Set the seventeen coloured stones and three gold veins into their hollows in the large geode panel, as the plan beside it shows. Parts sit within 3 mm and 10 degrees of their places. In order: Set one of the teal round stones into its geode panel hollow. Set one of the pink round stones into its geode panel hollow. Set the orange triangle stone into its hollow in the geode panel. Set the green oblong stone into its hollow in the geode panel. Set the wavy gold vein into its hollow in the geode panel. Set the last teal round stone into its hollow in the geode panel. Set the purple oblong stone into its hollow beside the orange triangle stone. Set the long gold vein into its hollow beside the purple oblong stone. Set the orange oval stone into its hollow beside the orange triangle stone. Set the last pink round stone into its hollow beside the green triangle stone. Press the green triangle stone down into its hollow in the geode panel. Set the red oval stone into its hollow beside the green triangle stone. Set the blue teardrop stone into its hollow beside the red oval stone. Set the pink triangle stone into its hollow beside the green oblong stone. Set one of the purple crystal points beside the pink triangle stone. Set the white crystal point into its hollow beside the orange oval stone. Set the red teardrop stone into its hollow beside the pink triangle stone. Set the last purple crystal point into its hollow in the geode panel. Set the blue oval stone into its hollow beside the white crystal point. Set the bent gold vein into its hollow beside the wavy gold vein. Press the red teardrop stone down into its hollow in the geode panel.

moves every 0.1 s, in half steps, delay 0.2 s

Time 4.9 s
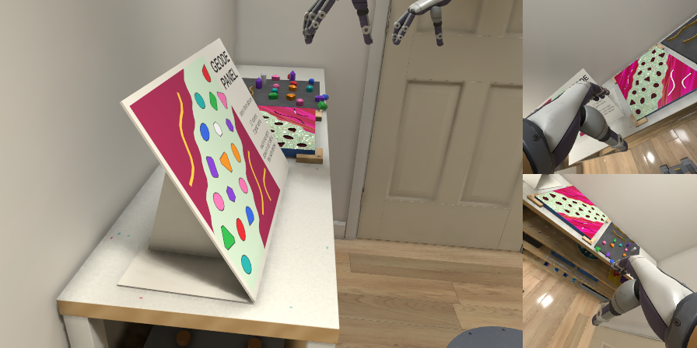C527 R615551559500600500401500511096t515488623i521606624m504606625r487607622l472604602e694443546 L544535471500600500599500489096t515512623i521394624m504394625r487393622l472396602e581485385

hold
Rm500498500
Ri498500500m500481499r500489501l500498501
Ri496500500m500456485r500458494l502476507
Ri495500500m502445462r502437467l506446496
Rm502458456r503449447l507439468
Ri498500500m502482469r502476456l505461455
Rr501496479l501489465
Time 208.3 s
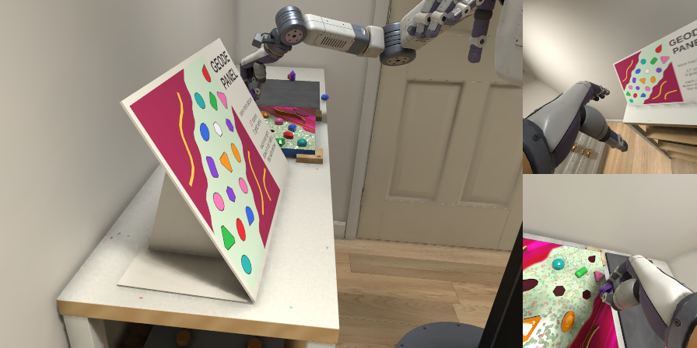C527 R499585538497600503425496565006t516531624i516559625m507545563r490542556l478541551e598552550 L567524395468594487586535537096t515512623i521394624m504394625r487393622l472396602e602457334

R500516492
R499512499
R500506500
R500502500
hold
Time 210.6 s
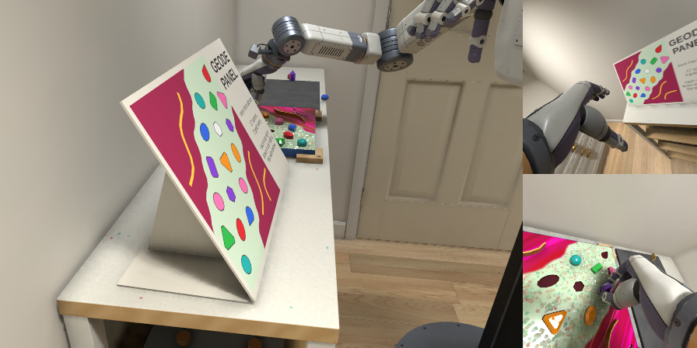C527 R499591533499600501426499567006t516532625i515561626m507545563r490543556l478541551e595555547 L567524395468594487586534537096t515512623i521394624m504394625r487393622l472396602e602457334

R500490500t500494500i500508499m500500502r500499502l500499502
R501478501t499494500m500501504r501497503l501497503
R500462506t499498500i499503500m500499505r500498506l501498505e495482511
R502452516m500498508r500499504e496478516
R505462544500502500500i500499500m500497505e508480518
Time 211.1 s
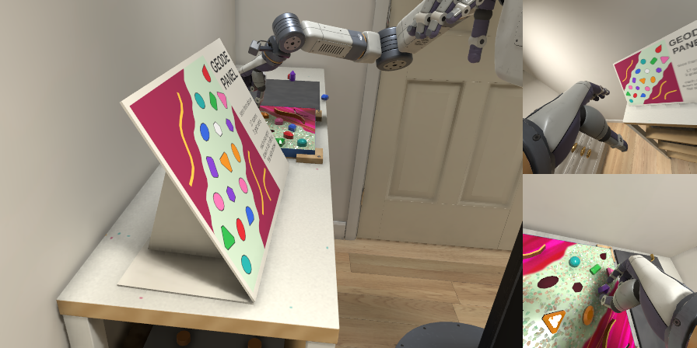C527 R499588533499600501426499567017t516525625i515568625m507546565r490541558l478539553e595555547 L567524395468594487586534537096t515512623i521394624m504394625r487393622l472396602e602457334

R509480578500504500500m499499504r500500502l500500502e525486518
R513494614500506500500m499500502r500500502
R515498635500506500500m500500502r500500502l500500502
R517502648501508501500m500501502r500500502
R515502650501508501500r500500502l501500502
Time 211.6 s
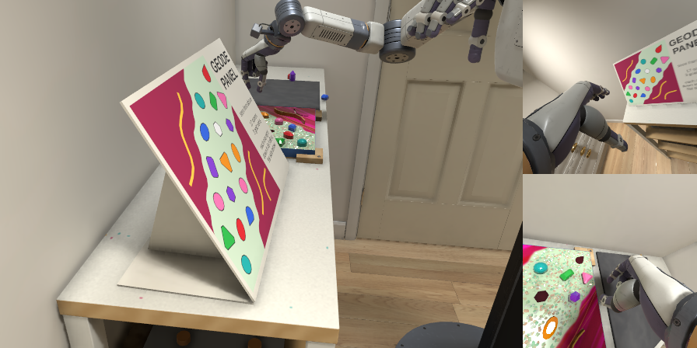C527 R501582551499600501428499569015t515526625i515568626m506543572r490540563l478539557e598550552 L567524395468594487586535537096t515512623i521394624m504394625r487393622l472396602e603457334

R517502651501508501500r500500502e513484512
R517500651501508501500e503478514
R517500651503510500500e493474513
R517500648504510501500e482472513
R513500634504508501500e475470512
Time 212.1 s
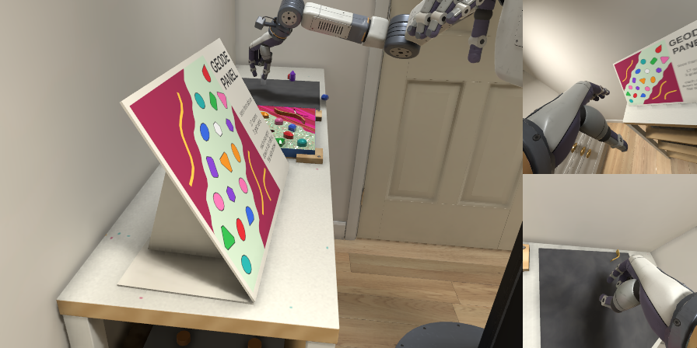C527 R504582588498600501432498574015t515526625i515568626m506544574r490541566l479539560e603548554 L567524395468594487586535537096t515512623i521394624m504394625r487393622l472396602e603457334

R511500613501506501500e472470509
R508498576501504501500e478476506
R504500542
R500500517
hold
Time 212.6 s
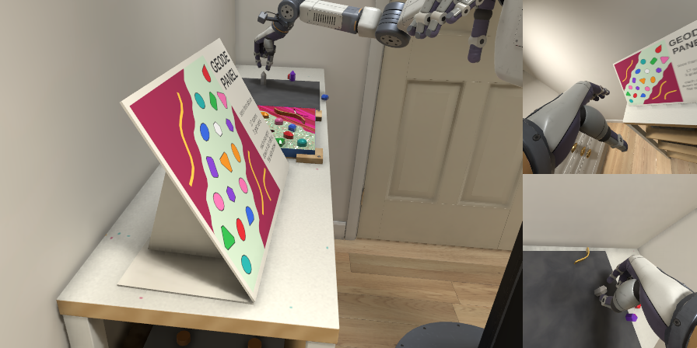C527 R507582615498600501436498577015t515526625i515568626m506544574r490541566l479539560e598540557 L567524396468594487586535537096t515512623i521394624m504394625r487393622l472396602e603457334

hold
hold
hold
R500504500500502500500
R500508500500504500500
R500520500
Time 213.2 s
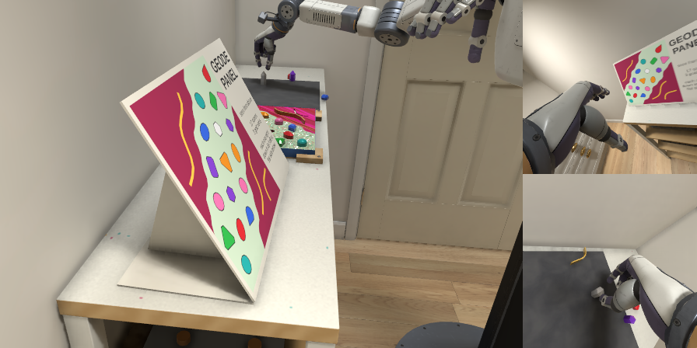C527 R507582617498600502437497577015t515526625i515568626m506544574r490541566l479539560e597540557 L567524395468594487586534537096t515512623i521394624m504394625r487393622l472396602e602457334

R499532501501504499500
R501540501
R500538500
R500530500
R500516500t500506500i500494500
